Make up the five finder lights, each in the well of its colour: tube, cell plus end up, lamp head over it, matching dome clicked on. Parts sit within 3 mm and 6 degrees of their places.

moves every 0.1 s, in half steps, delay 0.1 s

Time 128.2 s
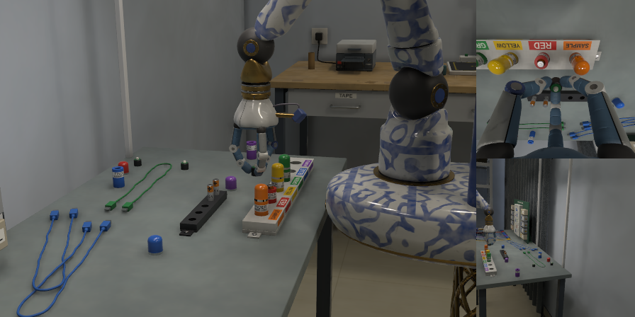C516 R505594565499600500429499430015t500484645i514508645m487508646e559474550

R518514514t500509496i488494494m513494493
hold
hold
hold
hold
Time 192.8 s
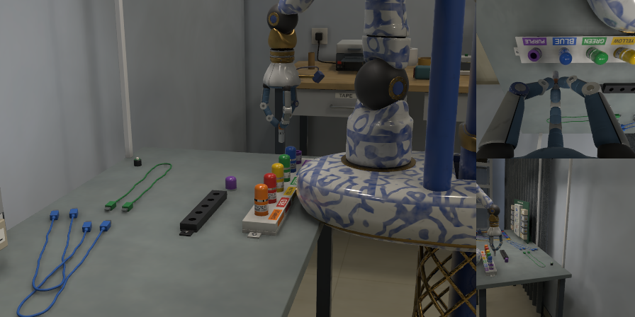C516 R521586632499600499428499430008t500489646i511506646m489506646e567471590

R534526538e391512466
R516522519e424512484
R506508507501500498500e475506498
hold
hold
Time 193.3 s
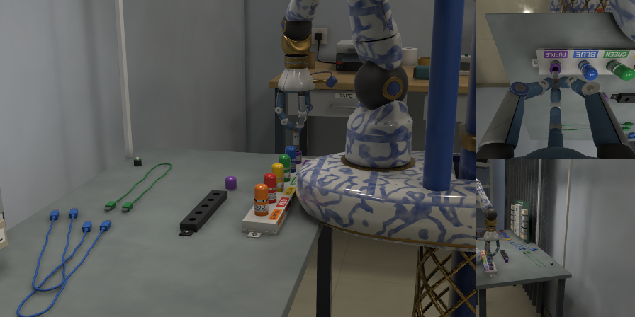C516 R529590641500600500428499430008t500489646i511506646m489506646e551472585

hold
hold
R501514503497500501500
R501528503495500502500
R501530503
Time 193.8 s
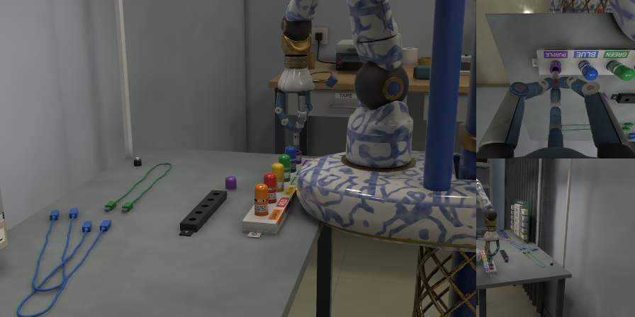C516 R529591641500600499429499430008t500489646i511506646m489506646e549473586

R502526501
R500534500
R500544500
R500540500e459520520
R502528501
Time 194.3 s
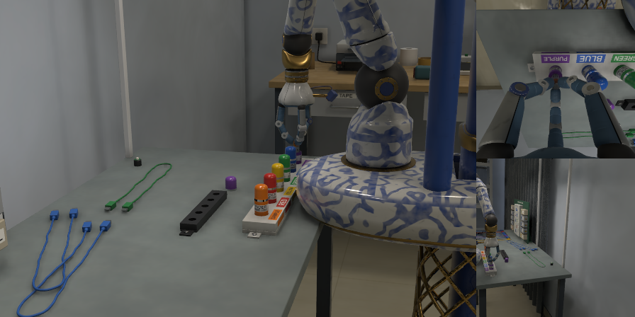C516 R529601641499600498428498430008t500489646i511506646m489506646e538476591

R500516500
hold
hold
hold
R500500500498500499500t500505498i492496496m508495496
Rt500501500i499500500m501500500
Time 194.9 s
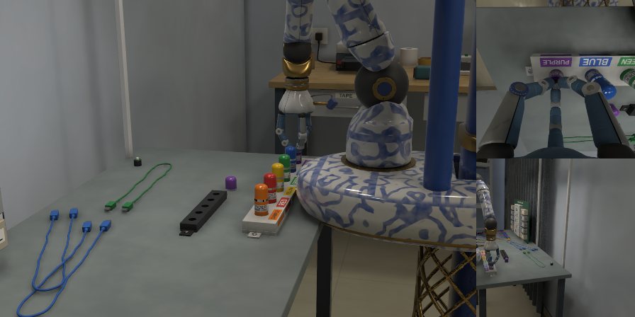C516 R529604641499600498428498430008t500489646i511506646m489506646e535478592

Rt500499500i501500500m499501500
Rt500498500i501501500m499501500
Ri502501500m498501500
Rt500498499i502502500m497501500
Rt500491500i508505500m491505500
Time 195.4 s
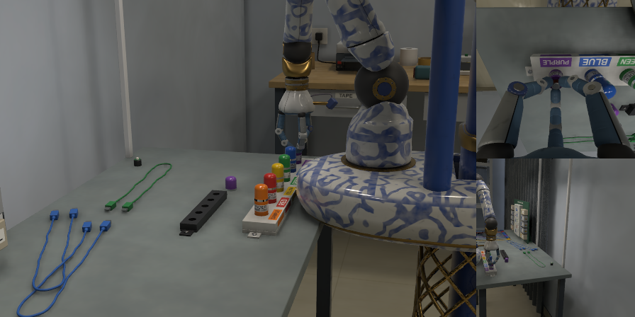C516 R529604641499600497428497430012t500486646i513507646m488507646e535478592

R498496499t500485500i513508500m484509500
R491478501t500485501i512507501m481511501
R479460504501500503500m489507501
R446458510m497502500
R413468518501500503500m502499500
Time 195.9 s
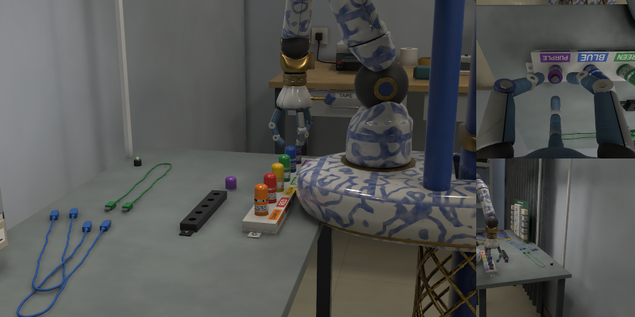C516 R527600642498600498428497430046t500470647i526515647m470517646e537477590

R394482522e446524489
R390492522501500503500e435532495
R387498523502500505500e435536500
R387500523e440538504
R387500523e441542506
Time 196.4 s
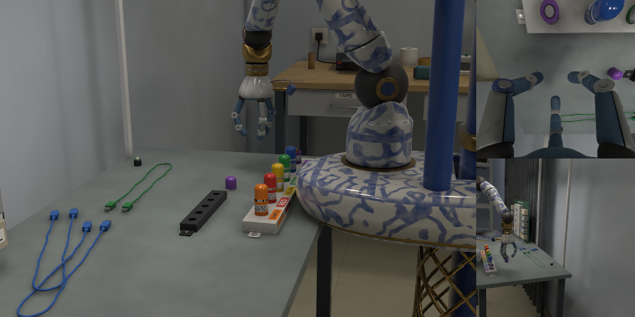C516 R501595647497600499428497430047t500469647i527515647m472516646e525483588

R387502523502498505500e444544510
R387502523e445546512
R389502524502500505500e448550516
R389502524502500505500e451554519
R389502524e454558522
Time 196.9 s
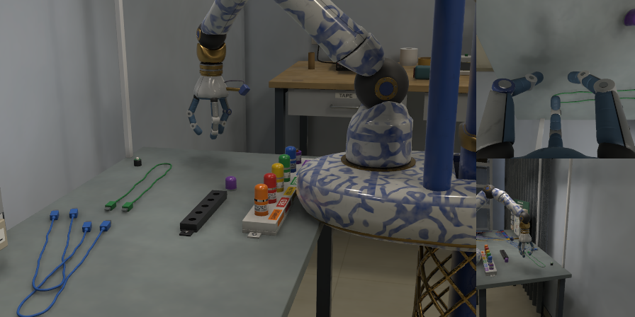C516 R471595653495600500429496430046t500469647i527515647m472516646e509496590

R387502523502500505500e456562529
R386504525502500505500e458568535
R389508524502500505500
R391516525502500505500
R396536522502500505500
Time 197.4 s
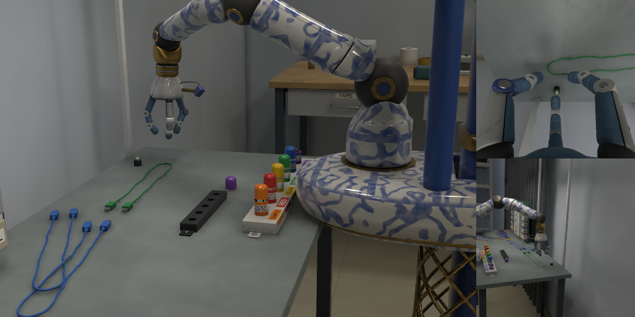C516 R441595659493600501429496430046t500469647i527515647m472516646e497514598

R410554519502500505500
R443562513
R471558508
R490536504500500504500
hold
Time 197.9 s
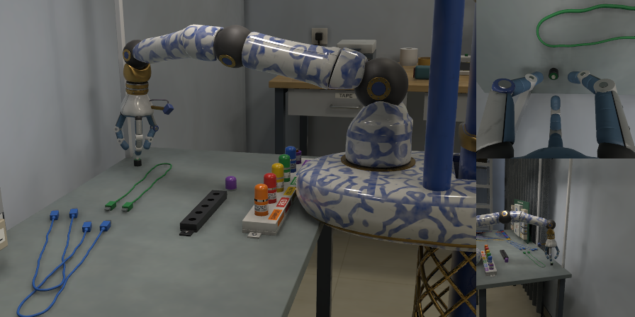C516 R422608662492600503429496430046t500469647i527515647m472516646e492538612

hold
hold
hold
R500518504t500506500i494497500m504498501
R501538509t500511500i490494500m509495501
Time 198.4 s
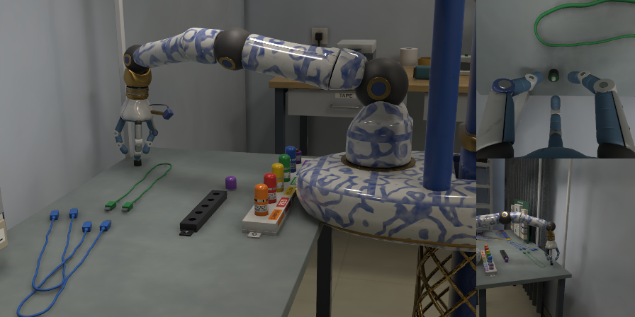C516 R422609663490599503429495430046t500469647i527515647m472516646e492538612

R500538506t500512500i489494500m510494500
R501524503i494497500m511494500
R502510501t500505500i495497500m506497500
R500504500t500501500i498499500m502499500
Rt500505498i493496497m505497497
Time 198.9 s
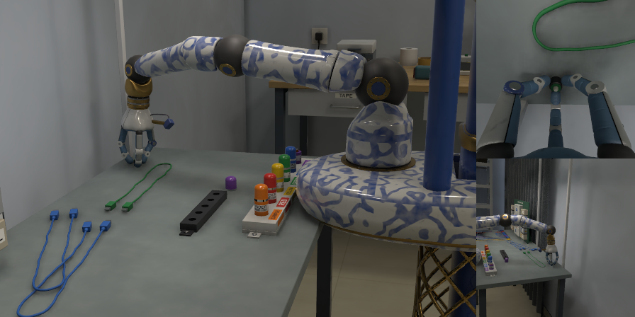C516 R422616664490599503429495430021t500482647i516510647m484509647e492542613

Rt500509496i489493494m510494494
Rt500512494i486491492m513492492
Rt500511495m512493494
Rm511494494
R502496501
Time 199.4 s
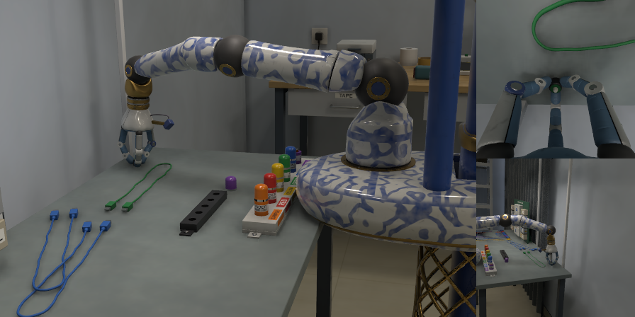C516 R422617664490599503429495430015t500484646i514508646m487508645e492542613

R502474501500498500500
R507448499500496500500
R521426496500494500500e505438472
R540418492500492500500e509416456
R563424489500492500500
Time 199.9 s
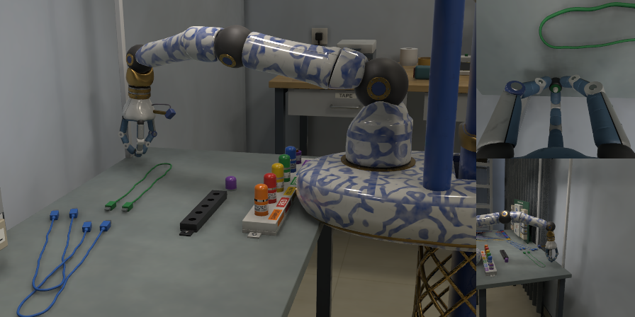C516 R424607663490599502431495428015t500484646i514508646m487508645e492534611

R582440484501492498500
R594460480501492498500
R602476477501490498500
R606488478499490497500e544426462
R606494478499492497500e543436468
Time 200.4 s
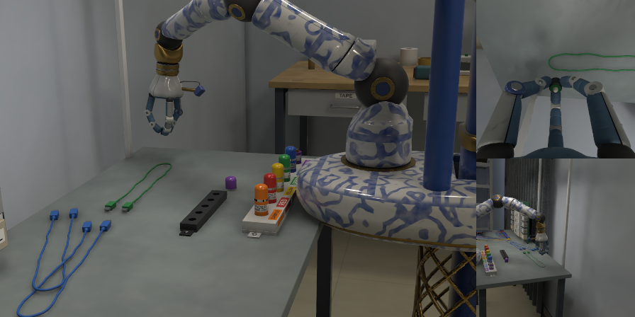C516 R445594659488599502437494423015t500484646i514508646m487508645e501508597

R604498478499492497500m510493495e547440476
R606498478499492497500e551442482
R606500478499492497500e554448485
R606500478502490496500
R606500478502490496500
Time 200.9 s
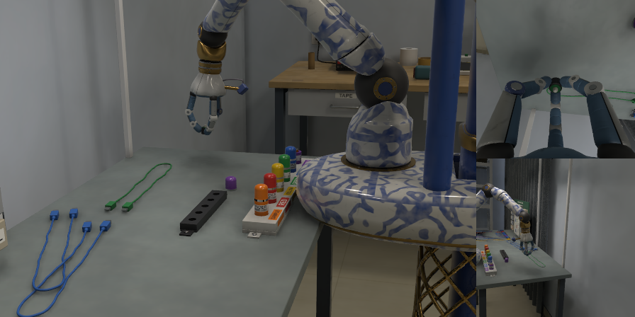C516 R473594653488599501443494418015t500484646i514508646m487507645e514491591

R605498480499492497500
R605498480499492497500e562460497
R604498478499492497500i488490493e562464495
R604500478499492497500e568468497
R605502480501490498500e572470499
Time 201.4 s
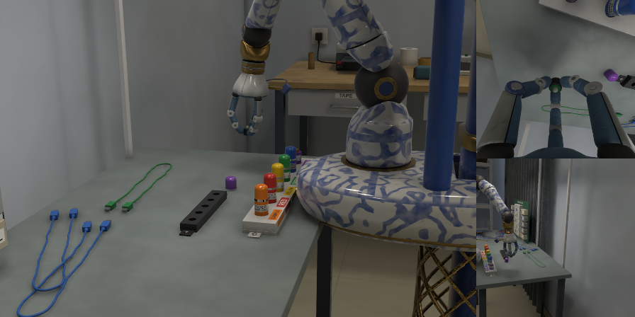C516 R501594647489599500450494414015t500484646i514508646m487507645e532479590

R605504480501490498500
R599506480499492497500
R576514483499494497500
R551518491
R525512497501498498500
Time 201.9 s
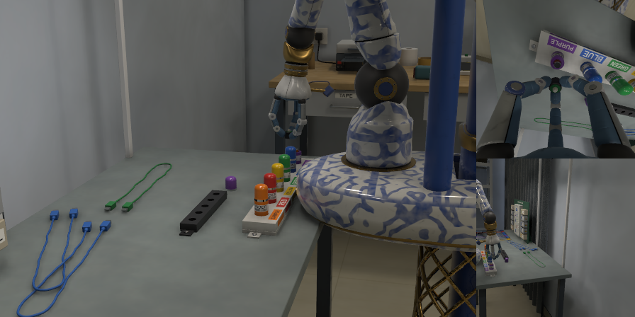C516 R526595641488599499456494410015t500484646i514508646m487507645e550473591

R509504499
hold
hold
R499500502
hold
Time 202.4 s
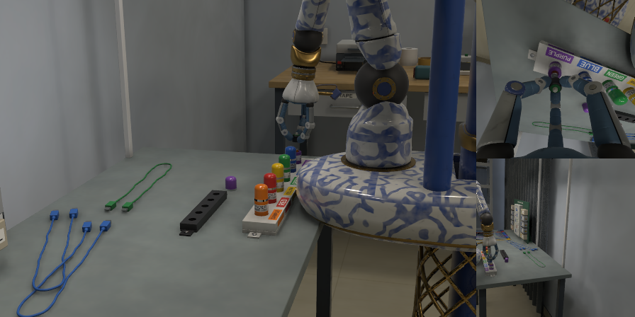C516 R529597641489599499457495410015t500484646i514508646m487507645e551473591

hold
R499516502501500498500
R498532504502500496500
R498534504
R500526500
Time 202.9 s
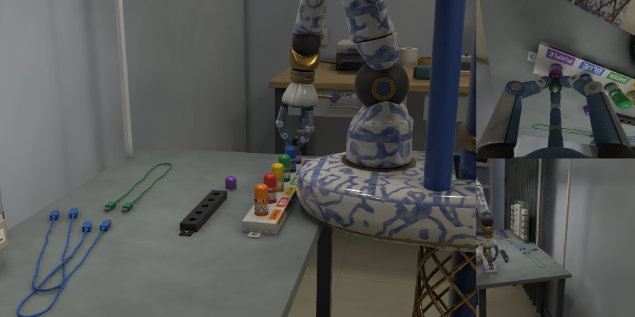C516 R529600641490600500457496410015t500484646i514508646m487507645e546474593

R501516498
R500506500
hold
hold
hold
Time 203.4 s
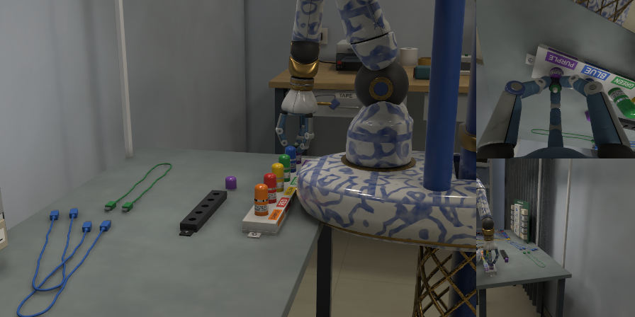C516 R529604641491600500457496410015t500484646i514508646m487507645e542476595

hold
hold
hold
Ri489490494m510494495
hold
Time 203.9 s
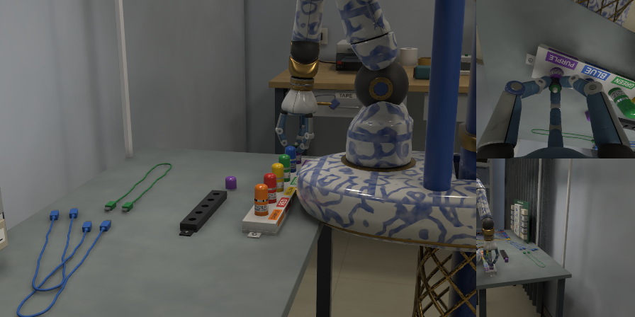C516 R529604642491600500457496410015t500484646i514508646m487507645e542476595

hold
hold
hold
hold
hold
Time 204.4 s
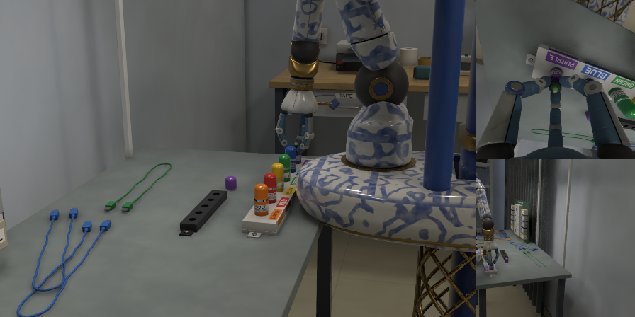C516 R529604642491600500457496410015t500484646i514508646m487507645e542476595

hold
Rt500508497i492493496m507495497
R500500500t500502499i498498499m502499499
Rt500499500i501500500m499500500
Rt500499500i501501500m499501500
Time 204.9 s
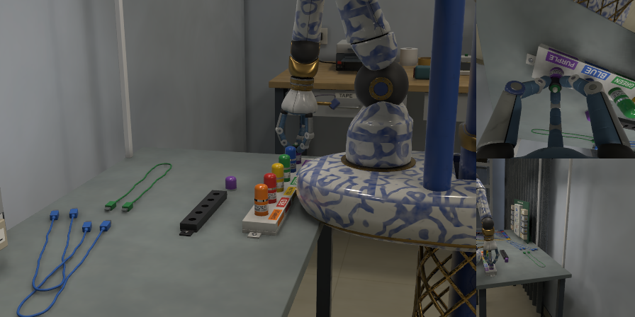C516 R529604642491600500457496410017t500483646i514508646m486508646e542476595

Rt500498500i502501500m498501500
Rt500498500i502501500m498501500
Rt500494500i506503500m495503500
R500496500t500489500i510506500m490506500
R500480500t500489500i510506500m489506500
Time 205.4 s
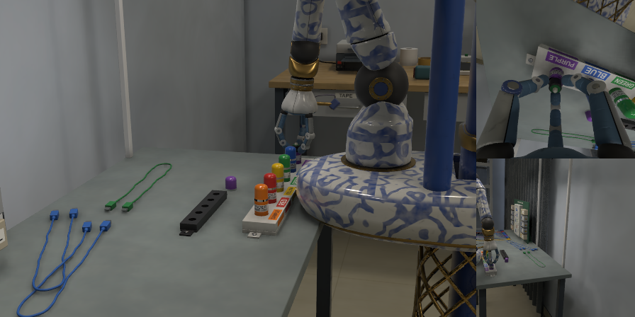C516 R529604642491600500457496410026t500478647i519510646m482510646e542476595

R496462498m492505501
R489442491501504498500
R474432483501508498500
R450444463501512498500
R429462447500516496500
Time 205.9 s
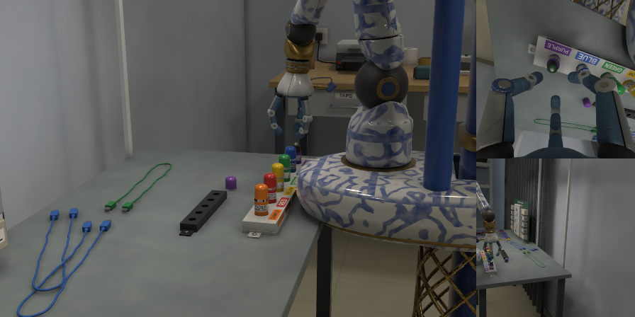C516 R525591639491600501454497411047t500468647i527515646m473516647e556472589

R415478437500516496500
R415490433499516497500
R415500433497516497500
R415506433497516497500
R416520436498516499500e419518454
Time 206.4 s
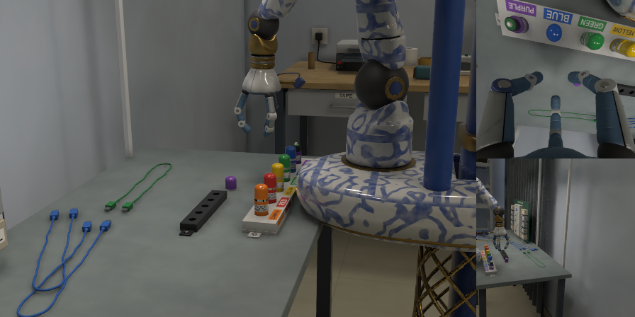C516 R504588622497600502441499419047t500468647i527516646m473516647e556471585

R423536440498516499500e410526450
R435560452496516498500e403536458
R453580466496514498500
R474578483498512499500
R491562494498510499500
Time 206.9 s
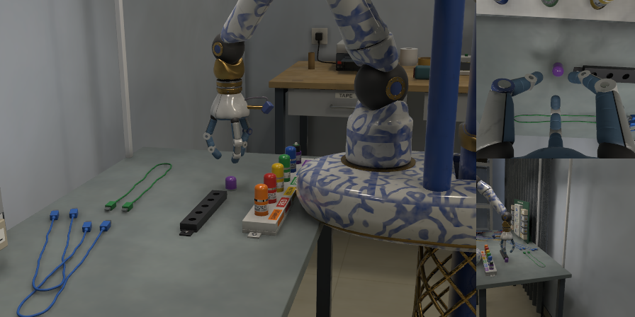C516 R488601609500600501431501427047t500468647i527516646m473516647e533479574

R500534500
R502512501499502502500
hold
hold
hold
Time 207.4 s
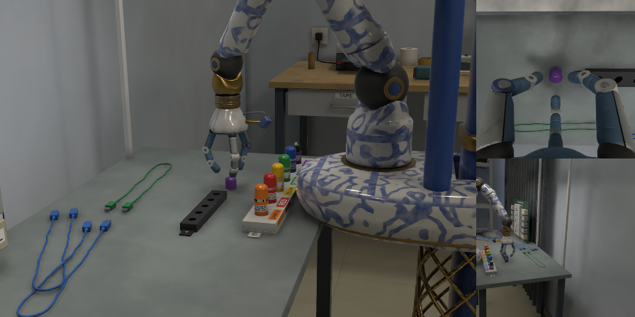C516 R487608609500600500429500430047t500468647i527516646m473516647e525483574

R500520500t500505500i496498500m505497500
R503538499t500511500i491495500m510494500
R502538501t500512500i490494500m511494500
R502526501t500501500i499499500m503499499
Rt500506498i493496497m508495496
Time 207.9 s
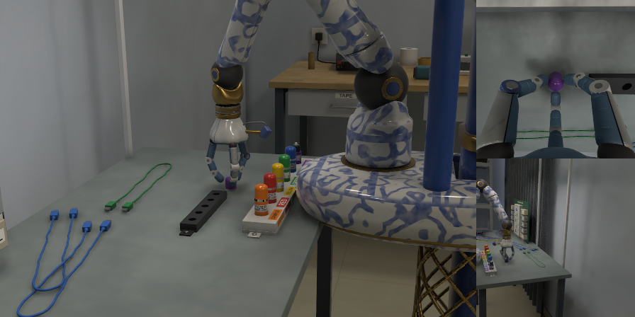C516 R487614609500600500429500430027t500479647i519511646m482511647e521485575

Rt500503500i497498500m503498500
Rt500504499i496498499m504497499
R500500500t500507497i491495496m509495496
Rt500512494i485491492m516491491
R500496500
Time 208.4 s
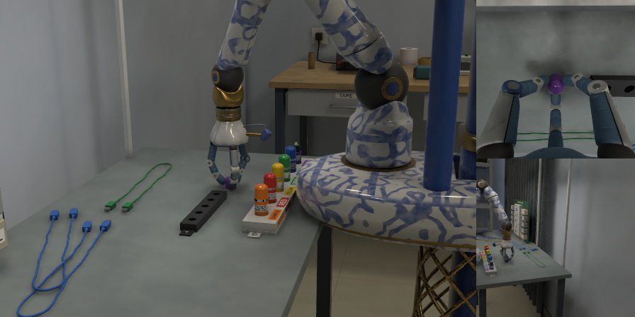C516 R487615609500600500429500430022t500480646i518510646m484509646e520486576

R502472501m514492492
R504444502e541476484
R513420510e561464488
R526410521
R546416536
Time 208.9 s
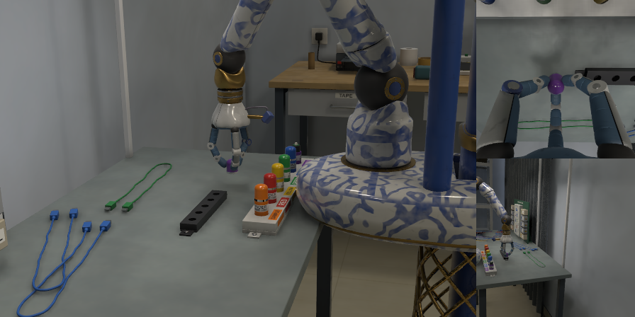C516 R489602610499600500429500430021t500481646i517510646m485509645e528481574

R562430549
R575452559
R585474567
R588488570
R589496569
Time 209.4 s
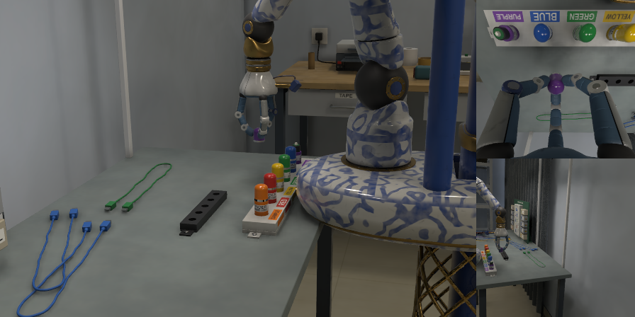C516 R507589624499600499429499430021t500481646i518510646m485509645e550472582

R589502569
R584508564
R565516552502500496500
R546520536i485493492e457508504
R523516518e467508502
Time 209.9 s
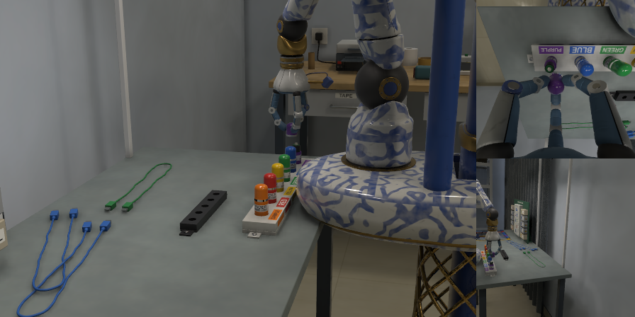C516 R527591640499600499429499430021t500481646i517510646m485509645e555472588

hold
hold
hold
hold
R501516503
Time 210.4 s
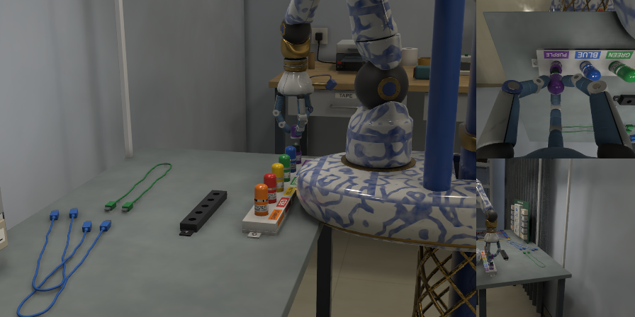C516 R529592641500600500429500430021t500481646i517510645m485509645e550473588

R503532503
R501534503
R502524501
R502522501
R500522500
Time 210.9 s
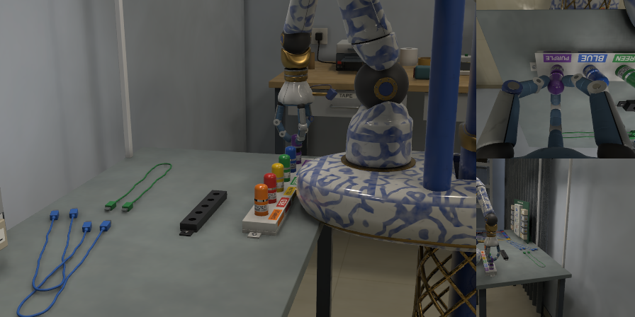C516 R529599642500600500429500430021t500481646i517510645m485509645e543475590

R500516500
hold
hold
hold
R500504500t500518491i477487486m523487485
R500506500t500526484i468481475m533481473
